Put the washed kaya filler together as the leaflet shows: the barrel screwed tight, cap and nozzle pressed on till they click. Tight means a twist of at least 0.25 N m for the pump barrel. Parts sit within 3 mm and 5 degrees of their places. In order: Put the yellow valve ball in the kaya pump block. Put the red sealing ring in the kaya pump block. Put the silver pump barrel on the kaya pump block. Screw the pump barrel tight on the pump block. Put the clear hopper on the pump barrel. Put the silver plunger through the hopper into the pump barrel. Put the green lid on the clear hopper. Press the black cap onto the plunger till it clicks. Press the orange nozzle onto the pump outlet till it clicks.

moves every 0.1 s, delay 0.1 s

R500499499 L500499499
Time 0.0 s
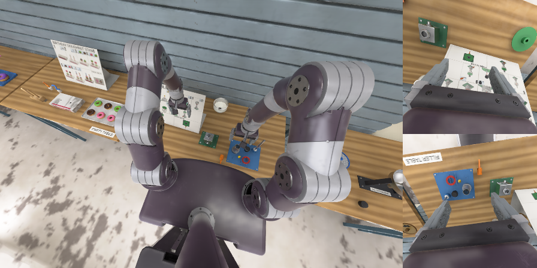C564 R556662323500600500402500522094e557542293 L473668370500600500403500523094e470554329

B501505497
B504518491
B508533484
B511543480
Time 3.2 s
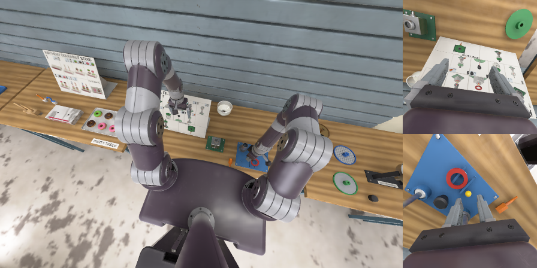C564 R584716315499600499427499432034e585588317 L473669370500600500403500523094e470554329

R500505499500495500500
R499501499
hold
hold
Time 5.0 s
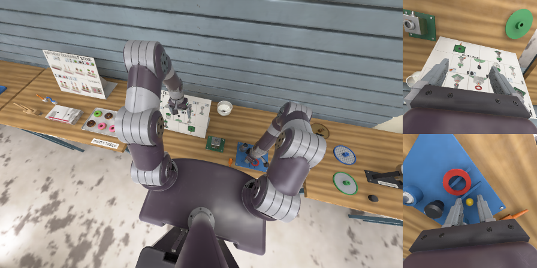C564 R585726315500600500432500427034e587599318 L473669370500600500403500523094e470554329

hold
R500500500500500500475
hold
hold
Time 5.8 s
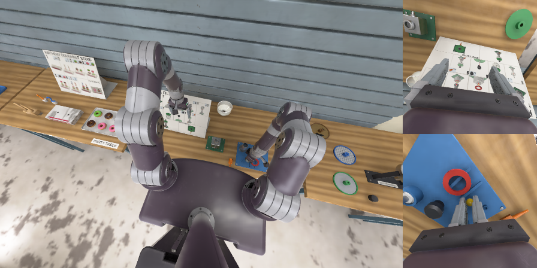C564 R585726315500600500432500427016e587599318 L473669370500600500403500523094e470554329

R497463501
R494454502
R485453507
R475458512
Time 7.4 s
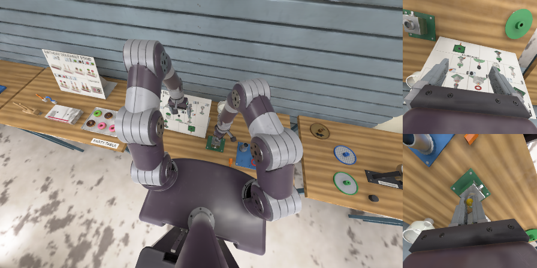C564 R533697342501600500432501427016e540574319 L473668370500600500403500523094e471554329

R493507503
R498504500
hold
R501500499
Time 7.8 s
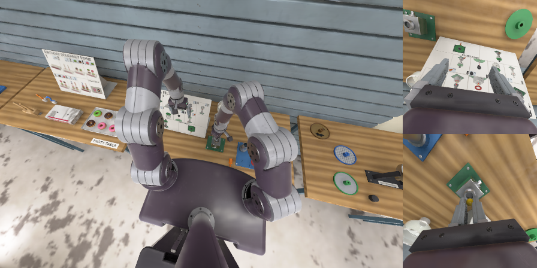C564 R530699344500600500432500427016e537577320 L473668370500600500403500523094e470554329

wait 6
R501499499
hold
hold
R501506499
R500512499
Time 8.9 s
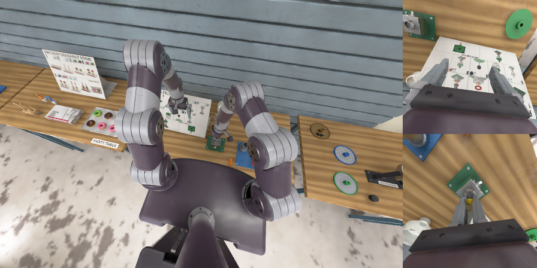C564 R530700344500600500432500427016e538577320 L473668370500600500403500523094e470554329

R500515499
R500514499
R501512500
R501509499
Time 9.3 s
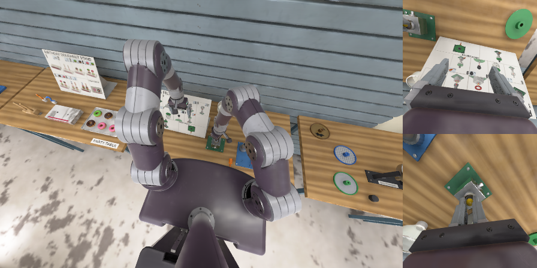C564 R530707344500600500432500427016e537584322 L473668370500600500403500523094e470554329

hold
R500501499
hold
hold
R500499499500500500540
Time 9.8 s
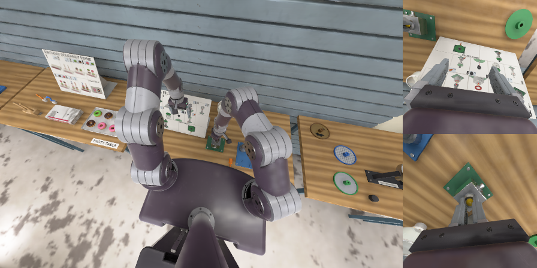C564 R530708344500600500432500427016e537585323 L473668370500600500403500523094e470554329

R500497499500500500540
R501488499500500500529
R503479497500498499500
R513474487499494497500
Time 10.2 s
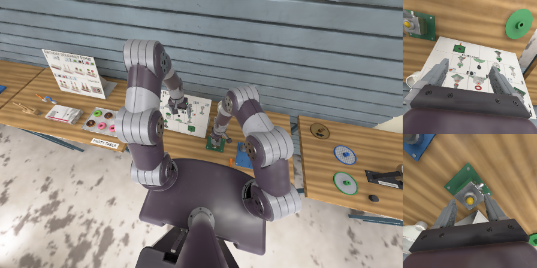C564 R531705344500600500432500427066e537583322 L473668370500600500403500523094e470554329

R525474475498490495500
R534485466498489494500
R539497461498490494500
R542505461498491495500
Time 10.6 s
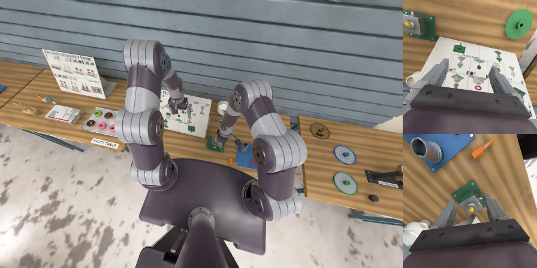C564 R541697334507600499443503418066e541573317 L473668370500600500403500523094e470554329

R543507464498492495500
R546508468498492494500
R548508471499491494500
R551508476499491494500
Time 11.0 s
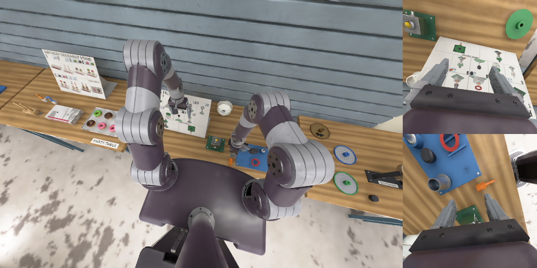C564 R560700320515599498454505411066e551575309 L473668370500600500403500523094e470554329

R553509481499491494500
R553511485500490494500
R551514487500489493500e528518481 Le500500501
R541517489500490493500e521521488 Le500500502
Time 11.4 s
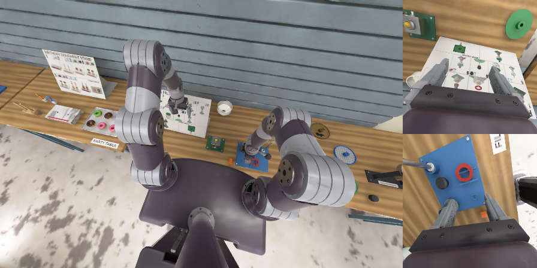C564 R582705313521598500467507406066e565580299 L473668370500600500403500523094e470554329

R530520492500492495500e516523494 Le500500502
R517519495501495496500e509521498 Le500500502
R508516497501497497500
R503510499501498498500
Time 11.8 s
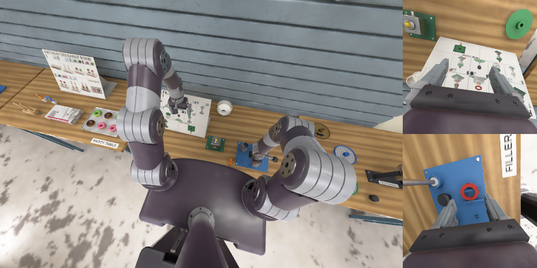C564 R593713311527596503478509403066e572588296 L473668370500600500403500523094e470553330

R501505499
R500502499500499499500
hold
hold
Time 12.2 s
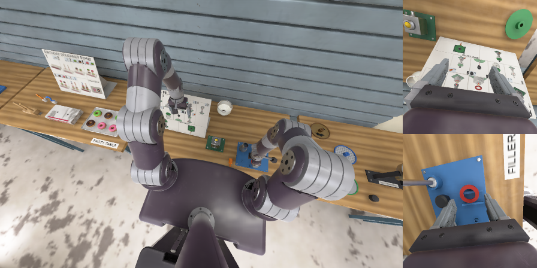C564 R593715311529596503480510403066e572592296 L473668370500600500403500523094e470553330

hold
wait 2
R502504500496501500500
R505510501492502500500
R507518500493501500500
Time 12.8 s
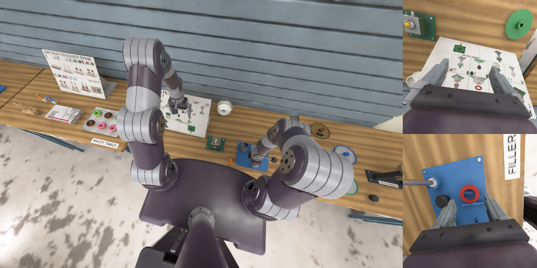C564 R594716311529596501479508402066e573592299 L473668370500600500403500523094e470553330

R508522499
R506517498
R503509498500500500500
hold
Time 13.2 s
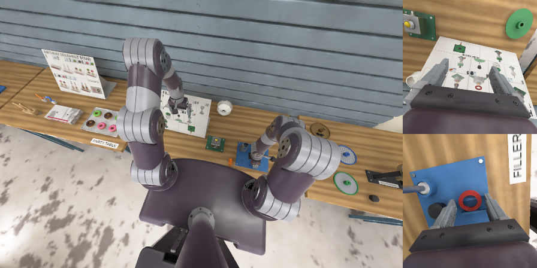C564 R597724311529596495478501402066e576600304 L473668370500600500403500523094e470553329

hold
hold
hold
R500500499
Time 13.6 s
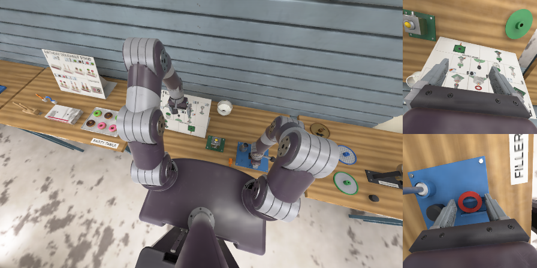C564 R597725311529596494478501402066e577601305 L473668370500600500403500523094e470553330

R499500499
hold
hold
R500499500
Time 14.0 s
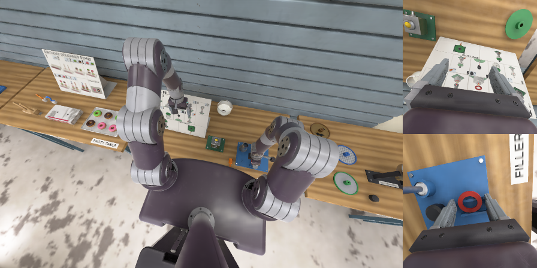C564 R597725311529596495478501402066e577601305 L473668370500600500403500523094e470553330

hold
R500499499500500500482
hold
hold
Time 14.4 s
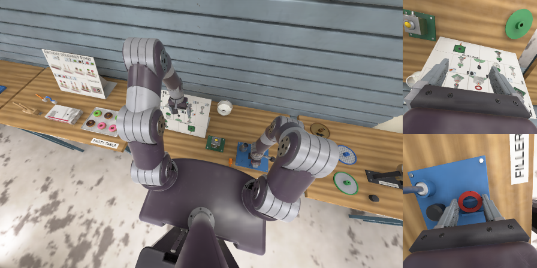C564 R597725311529596494478501402053e577601305 L473668370500600500403500523094e470553330

hold
R500498499
R499488499500500500493
R498476500501499501500
R493462503501498503500
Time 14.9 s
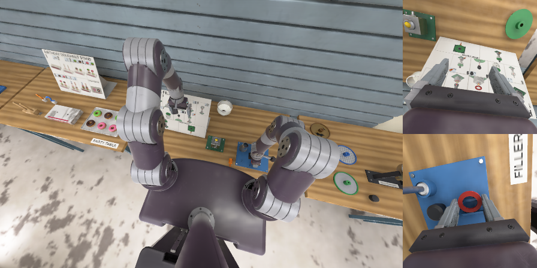C564 R597723311529596495478501402053e577599304 L473668370499600500403500523094e470553330

R485454506500496505500
R472458513500495506500
R461469519500495507500
R454483523500496507500
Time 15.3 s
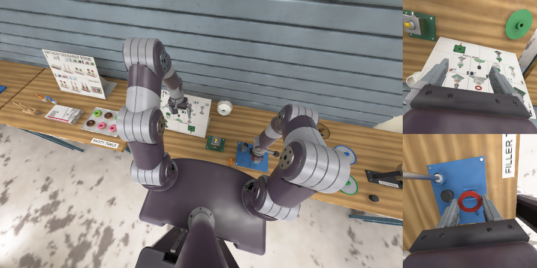C564 R590706315524597498484502401053e573582305 L473668370499600500403499523094e470553330

R450492525500496506500
R449497526500496506500
R448498526501496506500
R448498526501496506500
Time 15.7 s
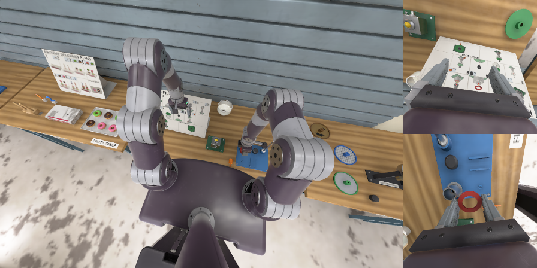C564 R570701325516599499489500401053e560576314 L473668370499600500403499523094e470553330

R449498525501496506500
R454499523500496506500
R459500522501496506500
R463502519501497505500
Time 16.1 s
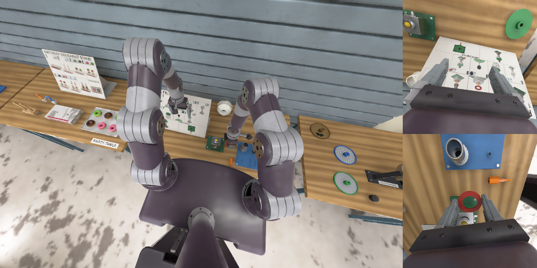C564 R549700336509600500495500400053e546575324 L473668370500600500403499523094e471553330

R465503517501497505500
R468505514500497505500
R478508509500498504500
R487509506
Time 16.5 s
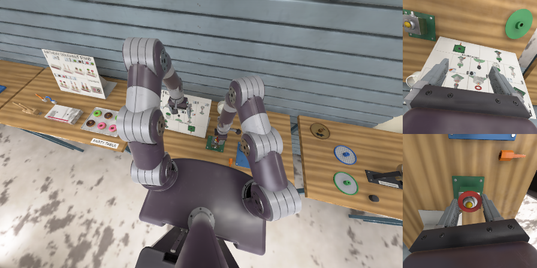C564 R534702343502600500499500400053e538577325 L473668370500600500403500523094e471553330

R495507502501499501500
R499504500500499501500
hold
hold
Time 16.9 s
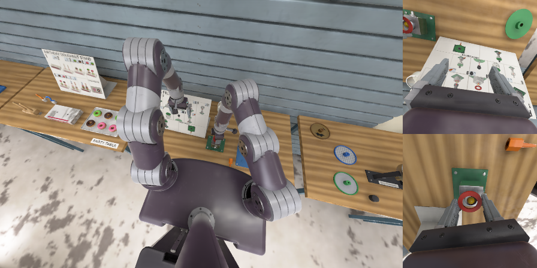C564 R531705345500600500501500400053e537581326 L473668370500600500403500523094e471553330

R500499499
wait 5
R501499498
hold
hold
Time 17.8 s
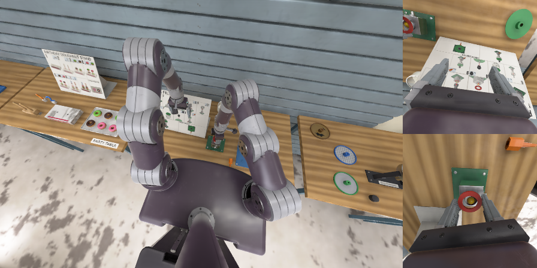C564 R531705345500600500501500400053e537581326 L473668370500600500403500523094e470553330

R501499499
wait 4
R500501498
R499502498
R499505498
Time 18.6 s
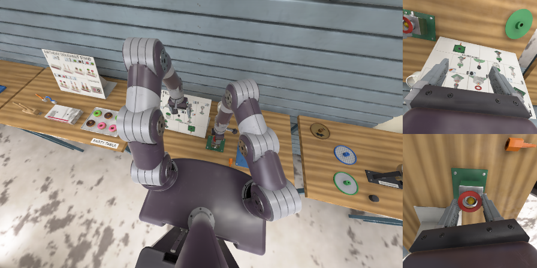C564 R531705344500600500501500400053e537581326 L473668370500600500403500523094e470553330

R499507498
R500510498
R500510499
R501509499
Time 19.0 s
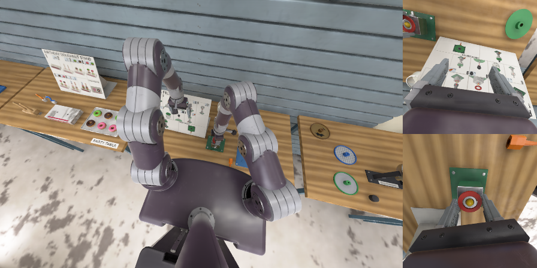C564 R530709344500600500501500400053e536584327 L473668370500600500403500523094e471553330

R501507499
R501503499501500500500
hold
hold
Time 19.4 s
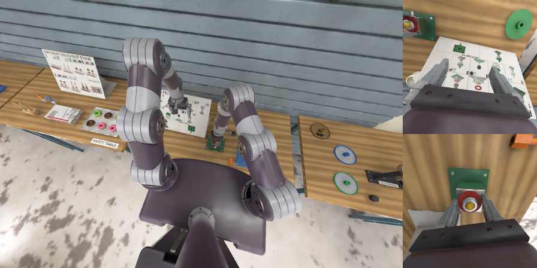C564 R530712344500600500501500400053e536587328 L473668370500600500403500523094e470553330

R500499498500500500514
R500497498500500500511
R501490499
R502482499500498500500
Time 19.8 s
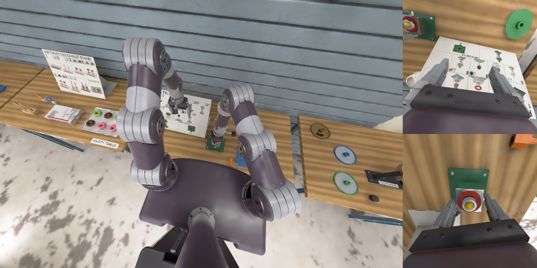C564 R530711344500600500501500400064e535586327 L473668370500600500403500523094e470553330

R507475497500487500500
R514474494500475500500
R520482492500465500500
R525492491499460500500
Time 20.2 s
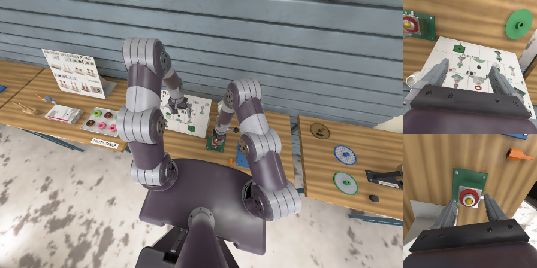C564 R534701343500600501526501403064e540576325 L473668370500600500403500523094e471553330

R534498488499466500500
R542500486500477500500
R546501483500487499500
R546502483500494500500
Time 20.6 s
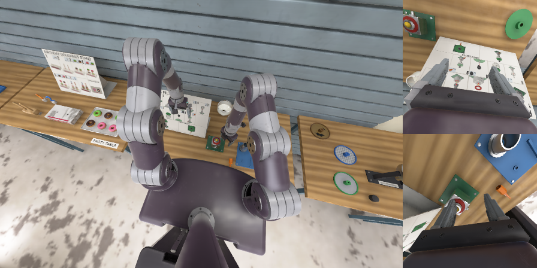C564 R547701339500600500562500422064e549575326 L473668370500600500403500523094e471553330

R547503483500497500500
R545503484500497500500
R539502486500496500500
R532501490500496499500
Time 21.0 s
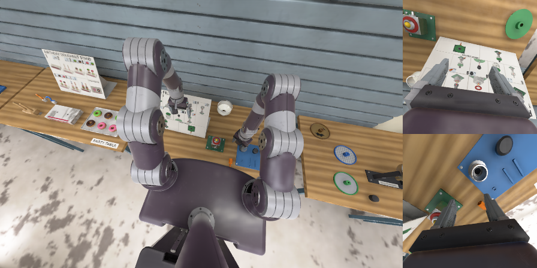C564 R566702332499600500568500426064e566575326 L473668370500600500403500523094e470553330

R524500492500496499500
R516500495500496499500
R509500496500497499500
R505500497
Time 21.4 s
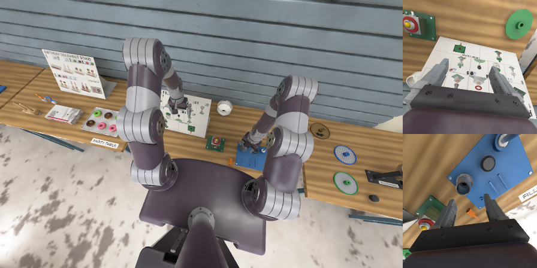C564 R577703329500600500572500431064e576576324 L473668370500600500403500523094e470553330

R502500498500499500500
hold
hold
hold
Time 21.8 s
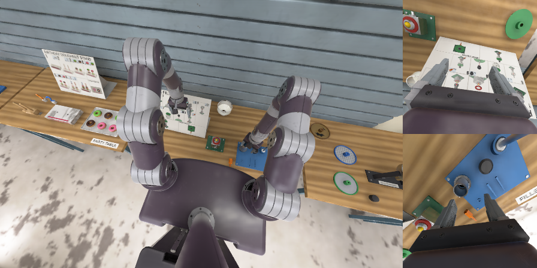C564 R579703328500600500574500432064e578576324 L473668370500600500403500523094e470553330

hold
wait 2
R499499499
hold
hold
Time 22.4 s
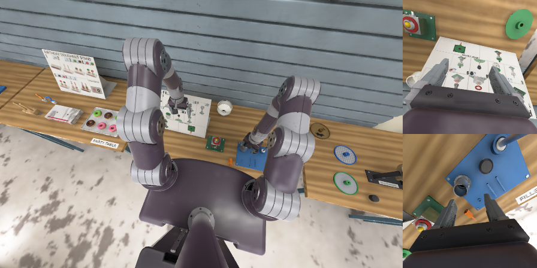C564 R578703328500600500574500432064e577576324 L473668370500600500403500523094e470553330

hold
R500499510500500500496
R500502520
R500513519
R500525511
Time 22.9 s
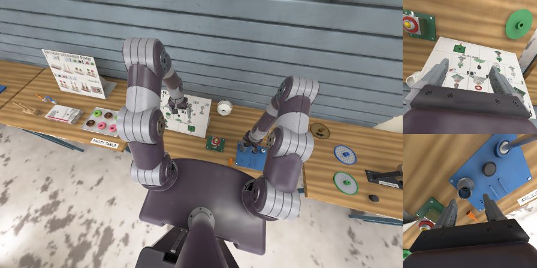C564 R578704334500600500574500432060e576579325 L473668370500600500403500523094e470553330

R501531504501500500500
R501530500
R500521499
R499511499
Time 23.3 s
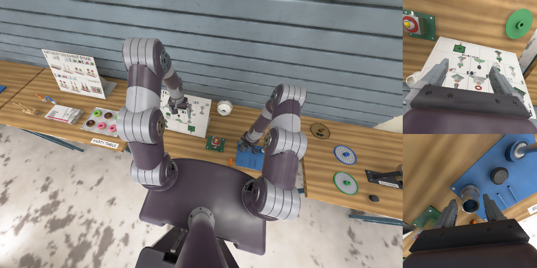C564 R579715335500600500573500432060e577589328 L473668370500600500403500523094e470553330

R499504499
hold
hold
hold
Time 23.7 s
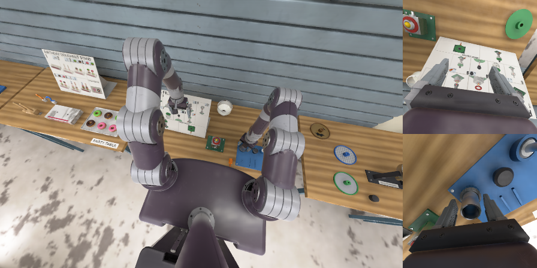C564 R578718336500600500573500432060e577592329 L473668370500600500403500523094e470553330

R500499499500501500469
L499499498
R500499499500500500500
R500497499 L498499497
R499488499 L493499493
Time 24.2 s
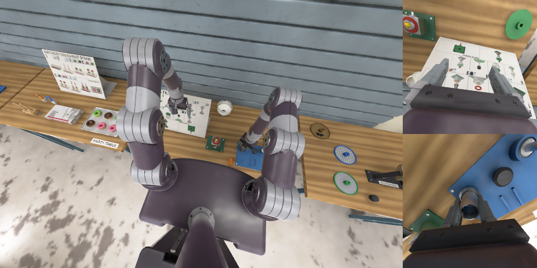C564 R578718336500600500573500432038e577592329 L473668370500600500403500523094e470553330

R494478501500499500500 L488499487
R480470503 L480499479
R465467505500498500500 L474499474
R456469507 L471499471
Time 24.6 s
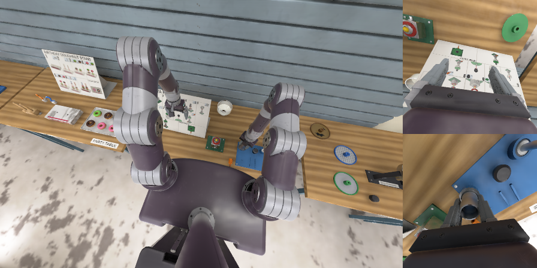C564 R574711336500600500574500432038e573584328 L468668364500600500403500524094e467551327

R452473508500497500500 L472500472
R452475509500494500500 L477500476
R452476509500489500500 L484499482
R452477509500477500500 L492499490
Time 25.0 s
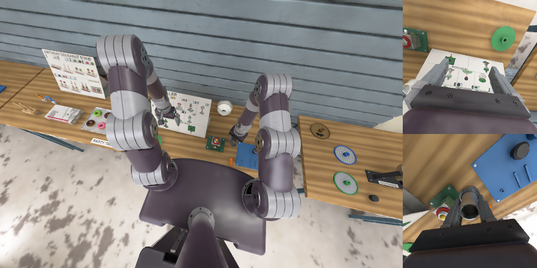C564 R556699340500600500577500436038e556574326 L457668354500600500403500523094e461548323

R454479508500466501500
R462484507500465501500
R471491505500469501500 L500499499
R479497504501477501500
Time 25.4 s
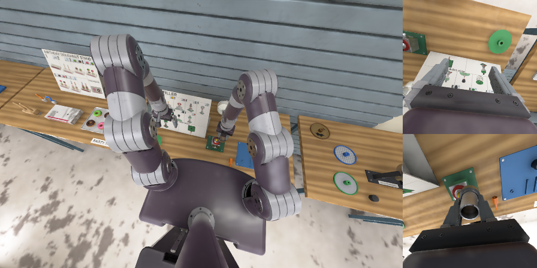C564 R537691343501600500596499473038e542568321 L455668351500600500403500524094e460547322

R485501502501484501500
R492503500500491500500
R498503500500495500500
hold
